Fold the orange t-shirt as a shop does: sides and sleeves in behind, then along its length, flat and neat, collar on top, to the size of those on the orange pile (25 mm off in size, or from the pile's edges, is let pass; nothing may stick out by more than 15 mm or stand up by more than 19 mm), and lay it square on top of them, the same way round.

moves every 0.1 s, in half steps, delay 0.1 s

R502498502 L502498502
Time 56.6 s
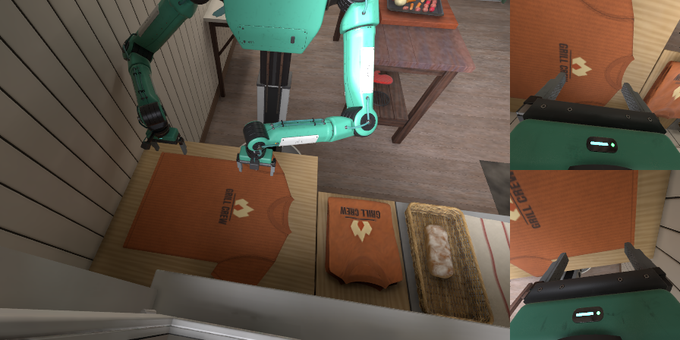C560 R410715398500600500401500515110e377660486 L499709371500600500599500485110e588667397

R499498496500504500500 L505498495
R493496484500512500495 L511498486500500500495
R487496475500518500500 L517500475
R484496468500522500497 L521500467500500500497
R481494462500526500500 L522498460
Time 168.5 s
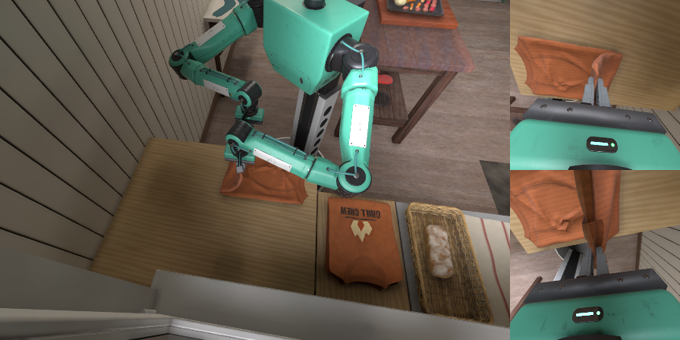C560 R493715423497600501401497516007e424671481 L485715377497600500401497515005e573667340

R550504496501500504500e522472451 L550504496502500502500
R550506494e528478451 L552506496501502504500
R554508495499500504500e533498456 L552506494501502504500
R554510495499500504500 L554508495501500504500
R554512495501500504500 L556512495501500506500
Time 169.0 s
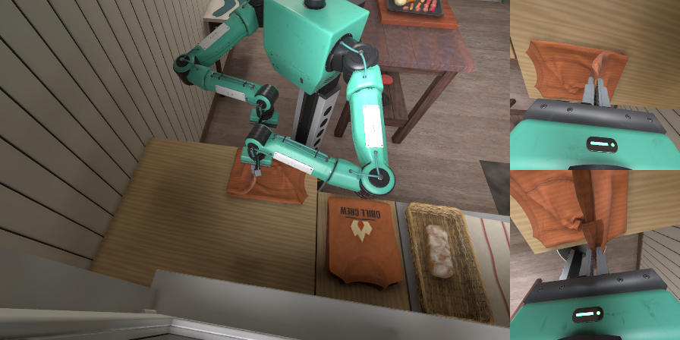C560 R508717421493600501402493516007e434669466 L500717375493600501402493516005e593666338

R556518495501500506500e546504454 L556518495501500506500
R558522495501500506500e543480449 L556522495501500506500
R554526495501500506500e546482452 L554528495501500506500
R550530494e546500462 L552530494501500506500
R548534495499500504500e547518471 L547532497
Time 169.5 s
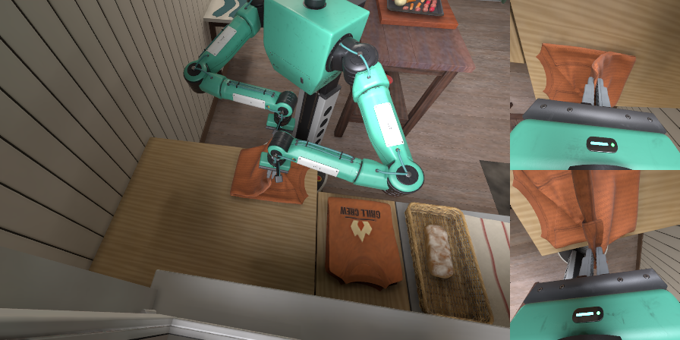C560 R522723419488599502402488516007e444667455 L514723372488599502402488516005e609665340

R544536496499500504500 L544534496499500504500
R541538498499500504500 L540538496501500504500
R539540498 L539540498
R533542496500500502500 L535542497499500504500
R529542498500500502500 L531542498
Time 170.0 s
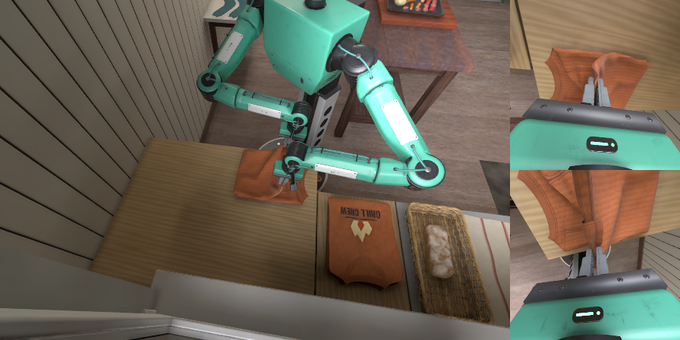C560 R534733417485599502403484516007e456673449 L526733370485599503402484516005e623663344

R527540499500500502500e535534497 L527540499500500502500
R524538501e533536500 L523538498
R520536500 L520536500
R518536500 L518534500
R516532499 L515532499
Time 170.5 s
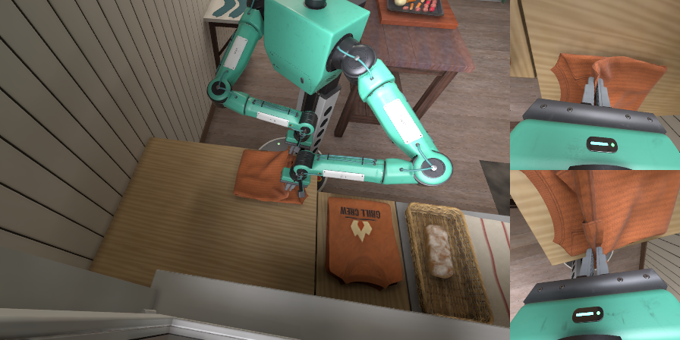C560 R541745416483599503403483516007e464681448 L533745369483599503403483516005e629663346

R512530500 L514530501
R510526502 L512526502
R510522502 L510522502
R506512501
L502502502
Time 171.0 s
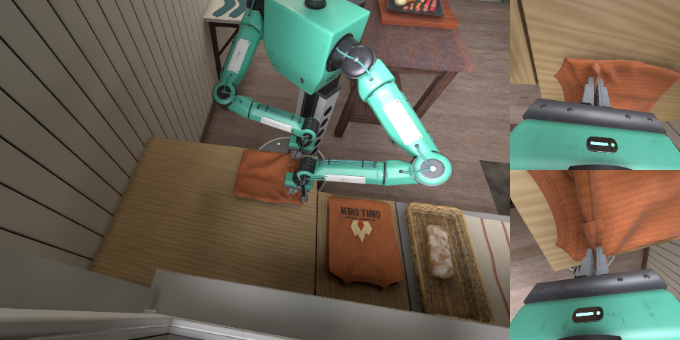C560 R544753415483599503403483516007e468685448 L537753369483599503403483516005e630664348

hold
hold
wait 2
L497496504
R500498502500500502500
hold
